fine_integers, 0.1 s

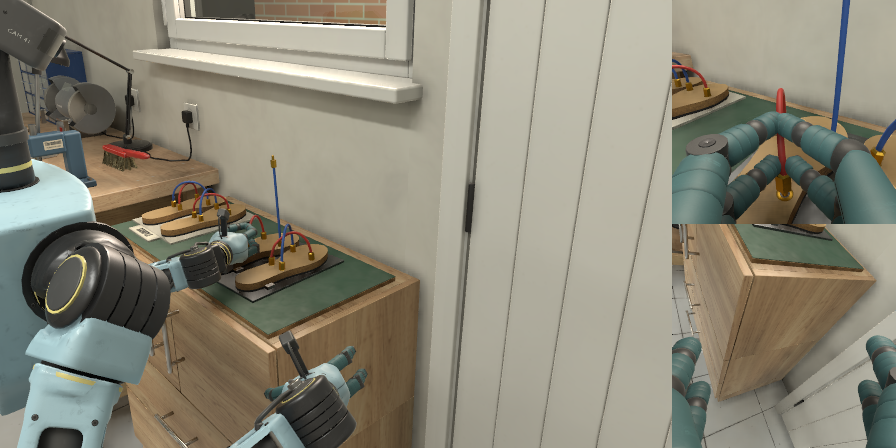R 339 -234 70, 56 68 -48, 83 -41 38, 112, tips 19 -66 131, 19 66 131, -19 66 131, -19 -66 131. L 559 274 88, 84 54 -9, 54 -84 0, 0, tips 18 0 130, 19 -8 133, -19 -9 132, -19 8 132. Base. Camera -99 -772 599, 62 69 -37, 74 -67 -1
33894,-23423,7025,-19885,-15555,-14667,11170,1858,-6587,13115,1857,6570,13121,-1857,6570,13121,-1857,-6572,13120,55905,27394,8776,-19921,-5887,-18198,0,1832,32,13037,1857,-785,13263,-1857,-896,13241,-1857,832,13176,0,0,0

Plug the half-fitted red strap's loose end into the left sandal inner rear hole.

33946,-23436,7017,-19887,-15553,-14660,11170,1858,-6583,13117,1857,6567,13123,-1857,6567,13122,-1857,-6567,13123,55755,27182,8365,-20046,-5904,-18098,0,1847,-3385,9981,1857,4213,7763,-1857,4089,7849,-1857,-4121,7985,-3,1,0
